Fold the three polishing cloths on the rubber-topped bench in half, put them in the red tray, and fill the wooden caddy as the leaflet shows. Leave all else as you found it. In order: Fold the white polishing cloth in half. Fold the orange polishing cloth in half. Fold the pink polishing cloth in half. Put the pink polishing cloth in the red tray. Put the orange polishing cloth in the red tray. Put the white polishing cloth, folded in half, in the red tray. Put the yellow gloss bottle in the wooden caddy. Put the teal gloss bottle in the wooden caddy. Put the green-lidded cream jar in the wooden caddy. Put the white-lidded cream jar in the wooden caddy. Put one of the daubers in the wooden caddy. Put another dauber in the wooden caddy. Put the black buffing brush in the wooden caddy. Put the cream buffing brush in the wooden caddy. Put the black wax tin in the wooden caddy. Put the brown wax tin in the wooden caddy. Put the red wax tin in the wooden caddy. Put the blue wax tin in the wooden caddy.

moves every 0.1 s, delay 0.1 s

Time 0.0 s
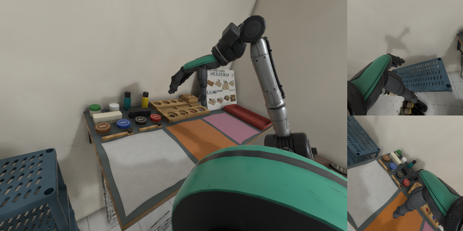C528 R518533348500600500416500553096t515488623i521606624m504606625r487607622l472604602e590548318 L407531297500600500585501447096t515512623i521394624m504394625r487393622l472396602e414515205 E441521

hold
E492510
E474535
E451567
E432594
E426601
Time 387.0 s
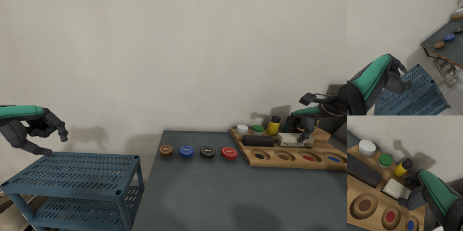C524 R613570354500600499510501600019t516523624i516568626m506545563r490543556l478541551e616550250 L426546316517596522474526407015t515474624i515432625m506457574r490460566l479461560e372533212 E506510

R500501500
hold
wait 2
R500500500
R501500500500499500500
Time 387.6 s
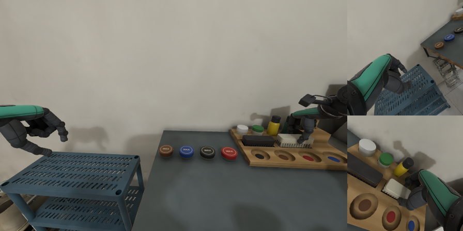C524 R613571354500600500510500600019t516523624i516568626m506545563r490543556l478541551e616550250 L426546316517596522474526407015t515474624i515432625m506457574r490460566l479461560e372533212 E506510

hold
R500501500500499500500
R500502500
R500503500
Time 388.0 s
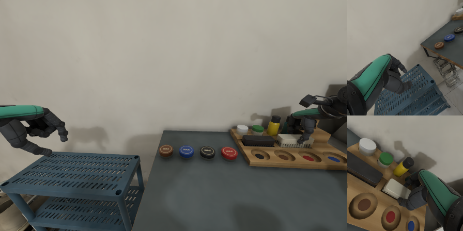C524 R614572354500600499508501600019t516523624i516568626m506545563r490543556l478541551e616550250 L426546316517596522474526407015t515474624i515432625m506457574r490460566l479461560e372533212 E506510

R500503500
R500504500
R500504499
R500503499
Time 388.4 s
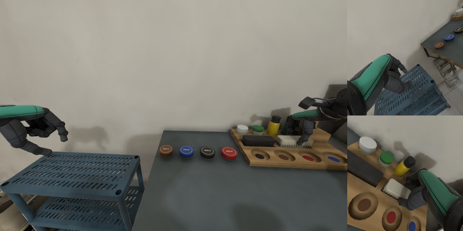C524 R614573354500600499508501600019t516523624i516568626m506545563r490543556l478541551e616551250 L426546316517596522474526407015t515474624i515432625m506457574r490460566l479461560e372533212 E506510

R500502499
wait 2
R500501500t500507499i500492499
R500500500t500499500i500499500
Ri500501500
Rt501499500i501502500
Rt500498500i500502500
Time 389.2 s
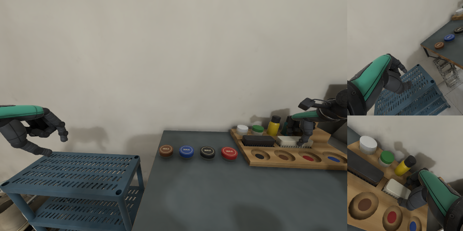C524 R614574354500600499508500600022t516521624i515570626m506545563r490543556l478541551e616551250 L426546316517596522474526407015t515474624i515432625m506457574r490460566l479461560e372533212 E506510

Rt500497500i500502500
Rt500492500i500508500m500499504r500499504l500499502
Rt500488500i500513500m500499506l501498505
Rt500488500i500514500m500500506r500498507l500499504
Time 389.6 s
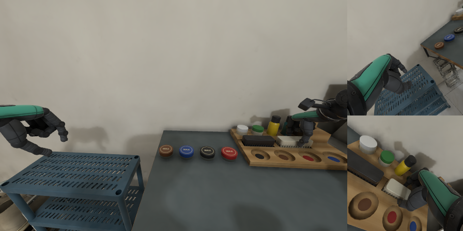C524 R614574354500600499508501600029t516516624i515576626m506544565r490542558l478541552e616551250 L426546316517596522474526407015t515474624i515432625m506457574r490460566l479461560e372533212 E506510

Rt499492500m500500506r500500504
Rm500500505r500501503l500500502
Rm500499504r500500502
R500497500
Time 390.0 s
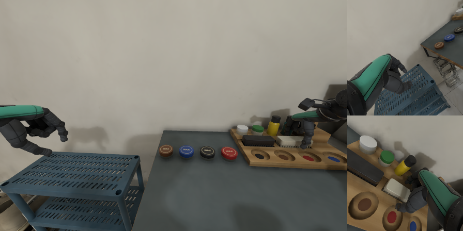C524 R614574354500600499508501600045t515506624i515587626m506544572r490542563l478540556e616551250 L426546316517596522474526407015t515474624i515432625m506457574r490460566l479461560e372533212 E506510

R500491500m500500501l501500502
R499485499m500500501r500499501
R498482499
R492483497500497500500r500499501l500500501
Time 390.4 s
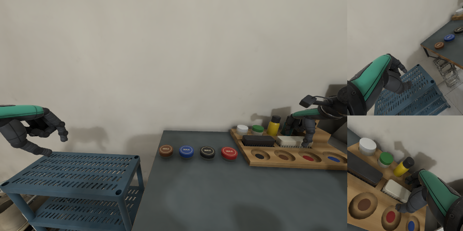C524 R614570354500600499508501600045t515506624i515587626m506543574r490541565l479540558e616550251 L426546316517596522474526407015t515474624i515432625m506457574r490460566l479461560e372533212 E506510

R484487495500492500500r500500501l500499501
R471492492500488500500r500500501
R457494489500487501500e502499496
R446495488500486501500
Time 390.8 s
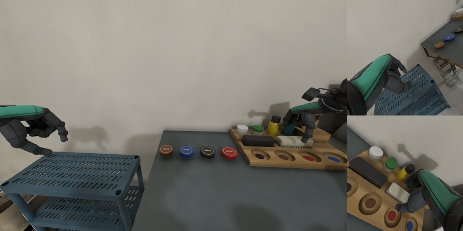C524 R605565352500600500497500600045t515506624i515587626m506543574r490540566l478539560e616549250 L426546316517596522474526407015t515474624i515432625m506457574r490460566l479461560e372533212 E506510

R441496488500486501500
R441499490500486500500
R444500493500487500500
R446501495500488501500
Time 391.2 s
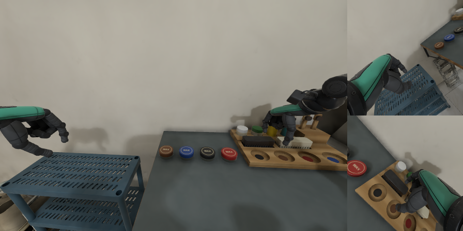C524 R582565348501600501478500598045t515506624i515587626m506543574r490540566l478539560e615551253 L426547316517596522474526407015t515474624i515432625m506457574r490460566l479461560e372533212 E506510

R446502496499488501500
R445503497499488501500e487501518
R444504497500489500500
R447505498500489500500
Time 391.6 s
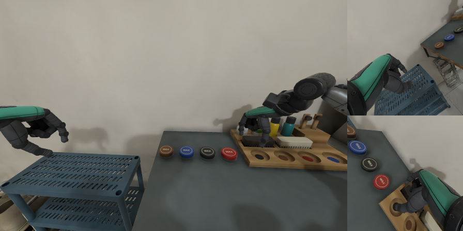C524 R561566346500600500462500593045t515506624i515587626m506543574r490540566l478539560e610552259 L426547316517596522474526407015t515474624i515432625m506457574r490460566l479461560e372533212 E506510

R450505499500489500500
R455506500500489501500
R460507501500489501500
R467509501500491500500
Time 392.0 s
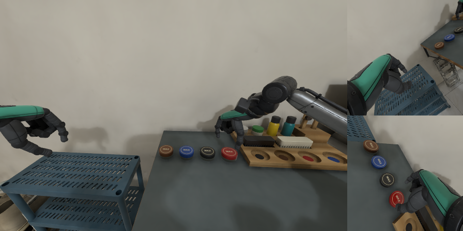C524 R541568346500600500449500586045t515506624i515587626m506543574r490540566l478539560e602553267 L426546316517596522474526407015t515474624i515432625m506457574r490460566l479461560e372533212 E506510

R472511501
R479512501
R486511501
R492508501e499501501
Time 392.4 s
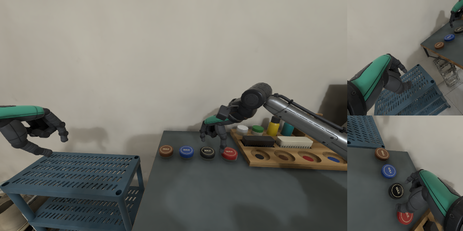C524 R531572347501600500444501583045t515506624i515587626m506543574r490540566l478539560e598555270 L426546316517596522474526407015t515474624i515432625m506457574r490460566l479461560e372533212 E506510

hold
hold
hold
hold
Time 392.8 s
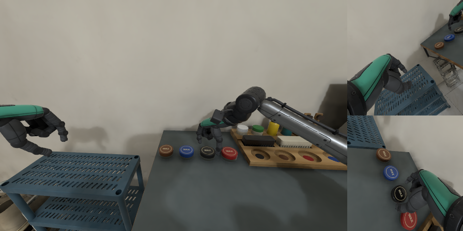C524 R529574347500600500444500583045t515506624i515587626m506543574r490540566l478539560e598555270 L426546316517596522474526407015t515474624i515432625m506457574r490460566l479461560e372533212 E506510

R500501500
R500503500
R500506500
R500507501
R500508501
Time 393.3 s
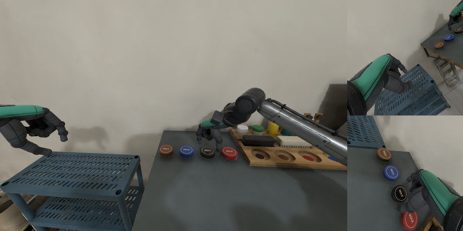C524 R529575347500600500444500583045t515506624i515587626m506543574r490540566l478539560e598556270 L426546316517596522474526407015t515474624i515432625m506457574r490460566l479461560e372533212 E506510

R500507501
R500506500
R500504500
R500502500
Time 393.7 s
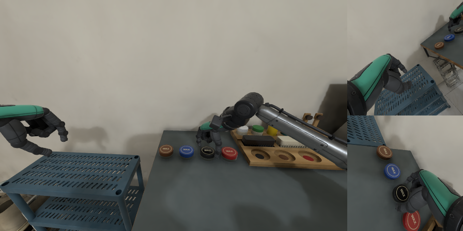C524 R529578347500600500444500583045t515506624i515587626m506543574r490540566l478539560e598557269 L426546316517596522474526407015t515474624i515432625m506457574r490460566l479461560e372533212 E506510

hold
R500500500
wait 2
Rt500504500i500497500
hold
Rt500504500
Rt500504500i500497500
hold
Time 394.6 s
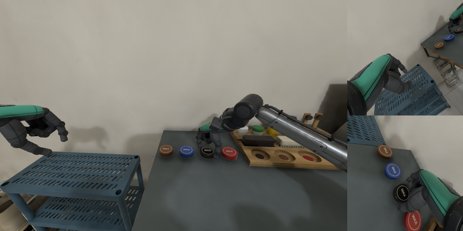C524 R529579348500600500444500583038t515511624i515583626m506543574r490540566l478539560e598557269 L426546316517596522474526407015t515474624i515432625m506457574r490460566l479461560e372533212 E506510

Rt500504500i500497500
Ri500497500
Rt500503500i499496500
Rt500499500i499495500
Rt500501500i500498500
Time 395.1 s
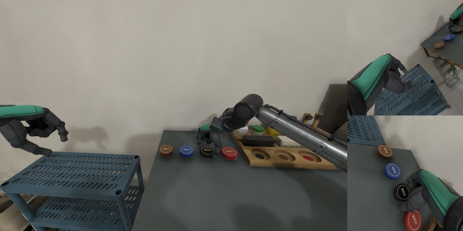C524 R529579348500600500444500583034t515513625i515581626m506543574r490540566l478539560e598557269 L426546316517596522474526407015t515474624i515432625m506457574r490460566l479461560e372533212 E506510

Rt501507499i501494499m500500498r500500499l501500499
Rt501514498i502489498m500500497r500500497l501500497
Rt501516498i502487498m500500497
Rt500516498i501485498m500500497r500500497
Rm500500497r500500497l501501497
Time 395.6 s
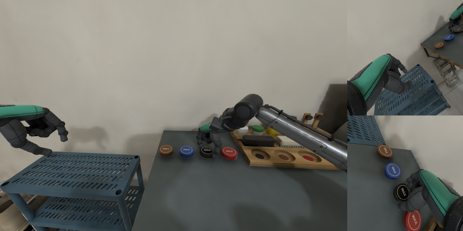C524 R529579348500600500444500583032t515514624i516579625m506543571r490540563l479539557e598557269 L426546316517596522474526407015t515474624i515432625m506457574r490460566l479461560e372533212 E506510

Rm500500497
Rt501515498m500500497r500500497
Rm500500497r500501497l500500498
hold
